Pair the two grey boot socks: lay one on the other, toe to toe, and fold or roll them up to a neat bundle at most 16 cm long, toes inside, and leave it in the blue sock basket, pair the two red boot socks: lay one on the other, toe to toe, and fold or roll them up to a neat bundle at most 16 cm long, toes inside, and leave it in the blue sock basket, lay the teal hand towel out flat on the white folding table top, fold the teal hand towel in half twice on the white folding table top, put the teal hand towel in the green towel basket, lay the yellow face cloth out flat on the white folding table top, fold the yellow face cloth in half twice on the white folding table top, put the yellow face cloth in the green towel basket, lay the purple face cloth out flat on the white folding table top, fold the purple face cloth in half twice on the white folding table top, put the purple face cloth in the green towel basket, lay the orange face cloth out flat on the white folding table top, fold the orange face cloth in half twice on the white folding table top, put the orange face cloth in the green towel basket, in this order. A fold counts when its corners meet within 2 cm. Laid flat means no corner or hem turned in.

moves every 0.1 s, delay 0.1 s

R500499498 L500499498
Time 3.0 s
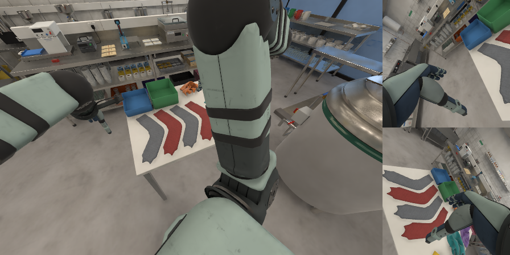C550 R514581364500600499427500569081t513490603i518589604m503590605r489590602e506508298 L413589333500600501574500432081t513510603i518411604m503411605r489410602e429528249 E452550

E510503
E534511
E568523
E601534
E623542
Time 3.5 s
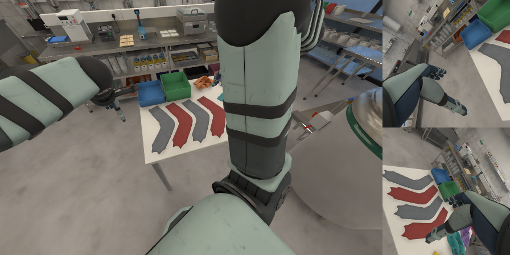C553 R534580360500600499439501580081t513490603i518589604m503590605r489590602e516507296 L430589346500600501562500421081t513510603i518411604m503411605r489410602e432528260 E462553

E630544
E620540
E593531
E556519
hold
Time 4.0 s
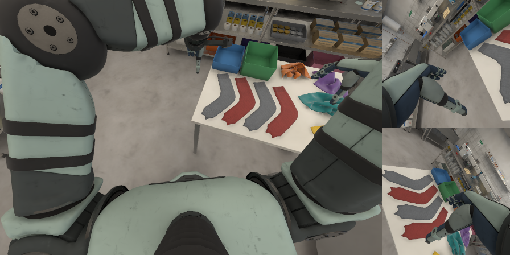C565 R599577318499600499496501600081t513490603i518589604m503590605r489590602e547505276 L504586366500600500505500400081t513510603i518411604m503411605r489410602e458525294 E497565

hold
hold
hold
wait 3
B501504496
B504511490
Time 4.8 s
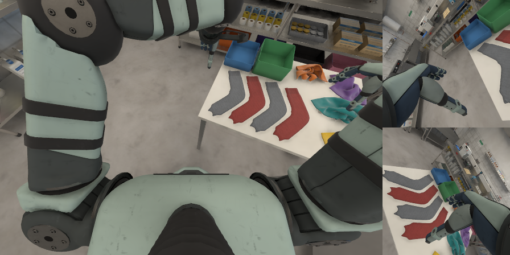C566 R603577312499600500502501600081t513490603i518589604m503590605r489590602e549504273 L512586365500600500500500400081t513510603i518411604m503411605r489410602e461525297 E500566

B506519483
B509527477
B511534471
B514540465
B516545459
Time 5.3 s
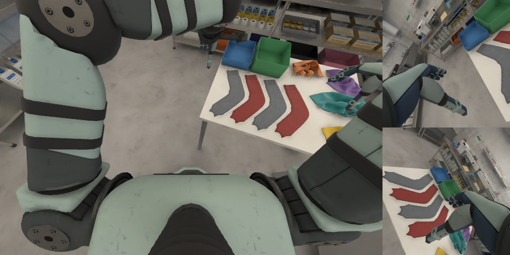C566 R602577312499600500502500600081t513490603i518589604m503590605r489590602e548504274 L511586366500600500500500400081t513510603i518411604m503411605r489410602e460525297 E500566

B518550454
B520556449
B522560446
B523563443
B524565441
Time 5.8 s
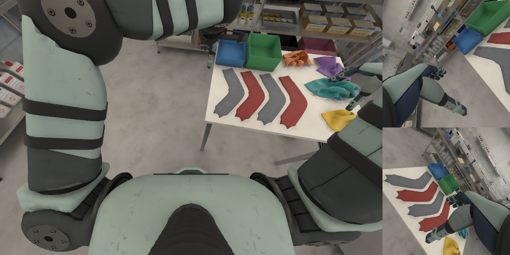C566 R603577312499600500502500600081t513490603i518589604m503590605r489590602e548504274 L511586366500600500500500400081t513510603i518411604m503411605r489410602e460525297 E500566

B525568439
B526570437
B526569437
B526569438
B525567440
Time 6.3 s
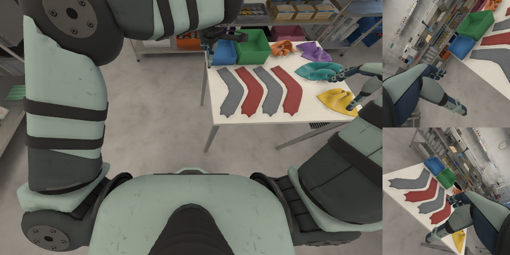C566 R603577312499600500502500600081t513490603i518589604m503590605r489590602e549505274 L512586366500600500500500400081t513510603i518411604m503411605r489410602e461525297 E500566

B524565441
B523561444
B521558448
B519554452
B517549456
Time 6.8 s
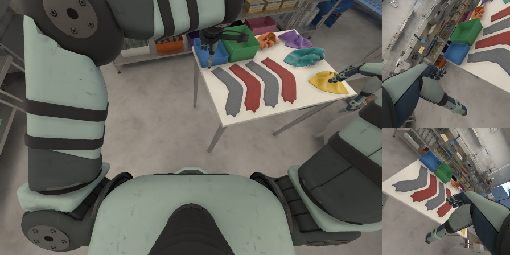C566 R603577312499600500502500600081t513490603i518589604m503590605r489590602e550504273 L512586365501600500500500400081t513510603i518411604m503411605r489410602e462525297 E500566

B515543461
B513537467
B510530474
B508523479
B505515486
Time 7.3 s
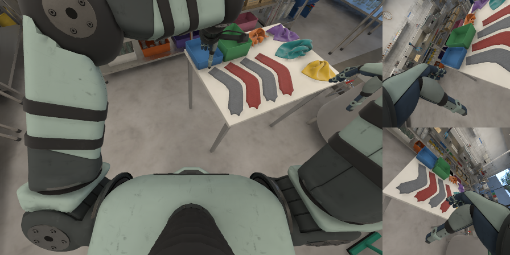C566 R603577312499600500502500600081t513490603i518589604m503590605r489590602e550504273 L512586365501600500500500400081t513510603i518411604m503411605r489410602e462525297 E500566

B502508493
B502504496
B505505492
B510511483
B515517474
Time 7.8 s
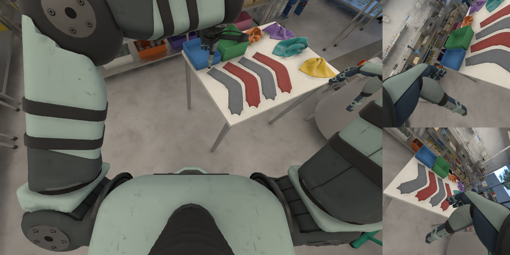C566 R603577312499600500502500600081t513490603i518589604m503590605r489590602e549504274 L512585365500600501500501400081t513510603i518411604m503411605r489410602e461525297 E500566

B521524466
B526529459
B530534451
B535537444
B539541437
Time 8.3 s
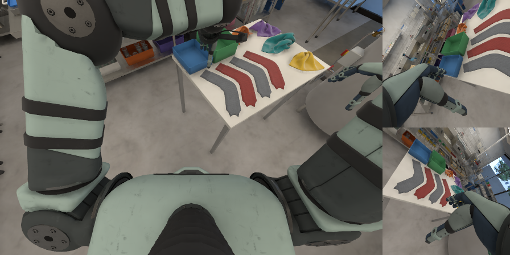C566 R603577312499600499502501600081t513490603i518589604m503590605r489590602e549505274 L511586366501600500500500400081t513510603i518411604m503411605r489410602e461525297 E500566

B542544433
B545547428
B548550424
B549551422
B550551421
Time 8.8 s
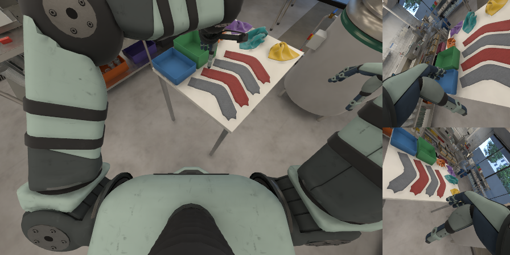C566 R603577312499600500502500600081t513490603i518589604m503590605r489590602e549505274 L512586366500600500500500400081t513510603i518411604m503411605r489410602e461525298 E500566

B552552419
B551552419
B551552419
B549551422
B548549425
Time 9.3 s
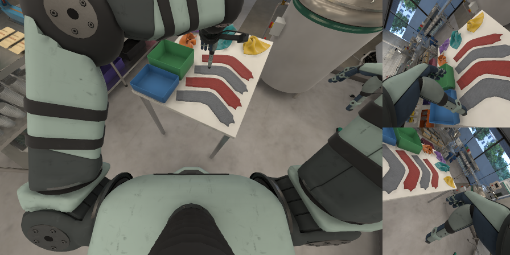C566 R603577312499600500502500600081t513490603i518589604m503590605r489590602e549504273 L512586365500600500500500400081t513510603i518411604m503411605r489410602e462525297 E500566

B545547429
B542544433
B537540440
B534536446
B530533451
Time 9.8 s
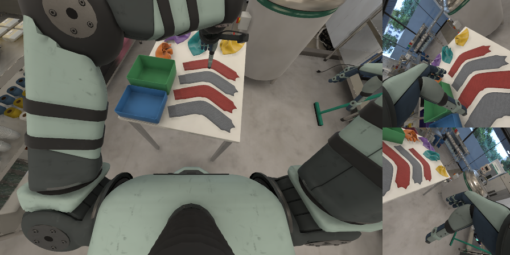C566 R603577312499600499502501600081t513490603i518589604m503590605r489590602e550504273 L512586365501600500500500400081t513510603i518411604m503411605r489410602e462525296 E500566

B525528459
B519522467
B515517475
B510511484
hold
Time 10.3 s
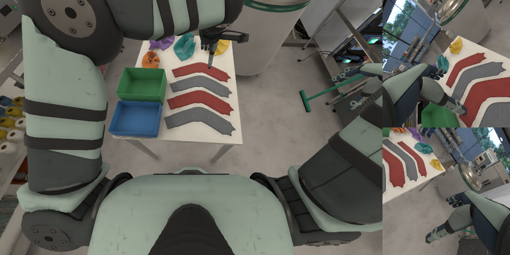C566 R603577312499600499502501600081t513490603i518589604m503590605r489590602e550504272 L512586365501600500500500400081t513510603i518411604m503411605r489410602e462525296 E500566

hold
hold
hold
hold
hold
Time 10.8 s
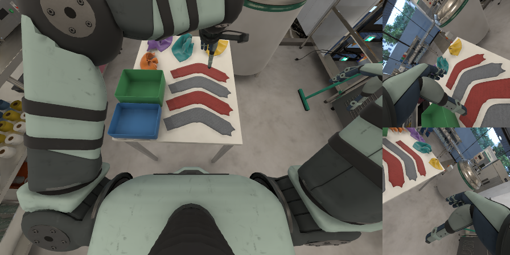C566 R603577312499600500502500600081t513490603i518589604m503590605r489590602e549504273 L512585365500600501500501400081t513510603i518411604m503411605r489410602e461525297 E500566

R498501500 L498501500
R499506498e501508501 L499506498e501508500
R500515498e501517500 L500515498e501517500
R499521498e501522501 L500521498e501523501
R499523499e501522502 L499523499e501524502
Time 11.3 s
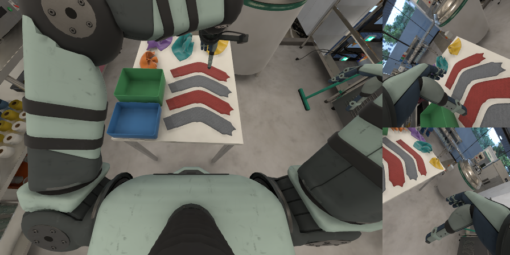C566 R603577312499600499502501600081t513490603i518589604m503590605r489590602e549504273 L512586365501600500500500400081t513510603i518411604m503411605r489410602e461525297 E500566

R498520499e501521502 L498521499e501522501
R498514499e500519500 L498515499e501519499
hold
R499500498
hold
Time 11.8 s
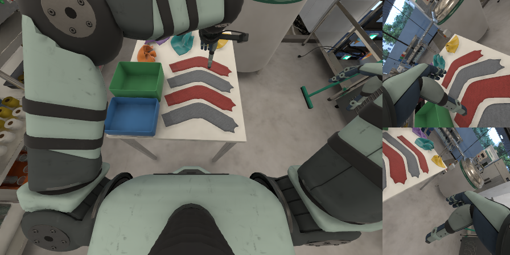C566 R603576312499600499502501600081t513490603i518589604m503590605r489590602e549504273 L512585365501600500500500400081t513510603i518411604m503411605r489410602e461525296 E500566

hold
hold
R495500504500499500500t500502501i500498501m500498500r500498500 L496500501500501500500t500498501i500502501m500502500r500502500
R491500510500497500500t500505501i500495501m500494500r500495500 L493500502500503500500t500495501i500505501m500506500r500506500
R483501519500494500500t500508501i500492501m500491500r500491500 L488500505500507500500t500492501i500508501m500509500r500509500
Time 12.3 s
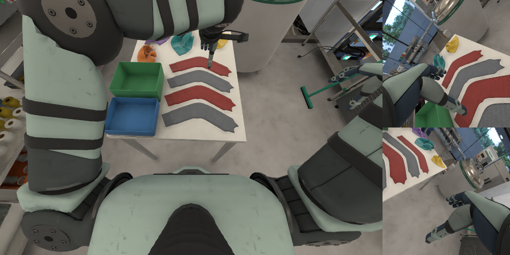C566 R603577313499600500501501600081t513490603i518589604m503589605r489589602e549505274 L511586366500600500499500400081t513510603i518411604m503411605r489410602e461525297 E500566

R476502528500491500500t500510500i500490500m500490500r500490500 L484501508500510500500t500490500i500510500m500510500r500510500
R470504536500489500500t500511500i500490500m500489500r500489500e492505510 L480503511500512500500t500489500i500510500m500511500r500511500
R467507540500487500500t500508500m500493500r500494500e495505508 L478505513500514499500m500507500r500506500
R468510539501487499500t500511501i500495501r500494500 L478507513500514499500t500490501i500505501r500506500
R468512538501487500500t500501500i500499500r500499500 L479507512500514500500t500499500i500501500r500501500
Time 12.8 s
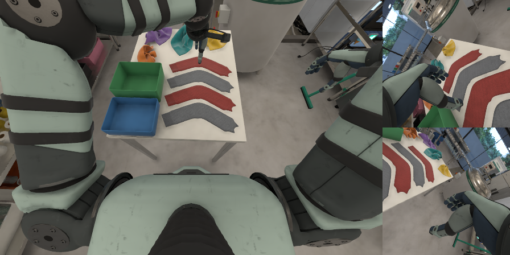C566 R591579328499600499484501599059t513504604i518575605m503575605r490575602e546507278 L504587371500600500481500402059t513496604i518425605m503425605r490425602e450525300 E500566

R470513536501487500500t500502500i500497500m500496500r500497500 L480509512500514500500t500498500i500503500m500504500r500504500
R471516535500486500500t500510499i500494500r500498500 L480511512500515500500t500489499i500506500
R472517533500487500500t500500499i500501500m500499500r500499500 L481513512500515500500t499500500i500499500m500501500r500501500
R472519532501487500500t500501500i500500499m500499500r500499500 L482514512500515499500t500499500i500500499m500501500r500501500
R474520530501487500500t500495500r500499500 L482514511500514499500t500505500i500499500
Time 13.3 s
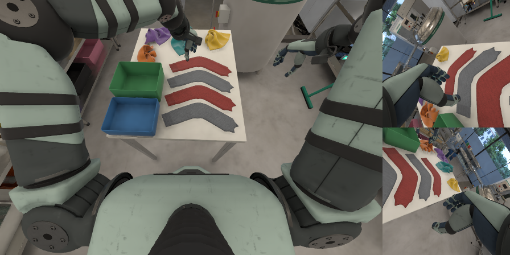C566 R576587348500600499461501592045t513513604i518570606m503571605r490572602e545513287 L493593378500600500456500410045t513487605i518430606m503429605r490429602e438529303 E500566

R475521529500487500500i500499500 L483515510500514500500i500501500
R476523528500487500500 L484517510500514500500
R477524526501487500500 L486518511500514500500
R478525525501486500500 L485520511500514500500
R479525523501487500500 L486520510500514500500
